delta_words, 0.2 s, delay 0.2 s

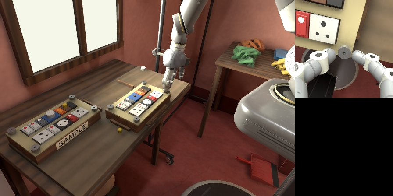R 126 464 783, -9 99 -5, 39 8 92, 26, tips 0 -26 176, 30 121 161, 0 24 178, -30 123 158. Camera 566, 4 57 82, 100 -7 0

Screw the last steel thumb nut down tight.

R right 0 tipaway 5 ccw 53 tipleft 3 open 1t500500500i500504496m500500499r500501500
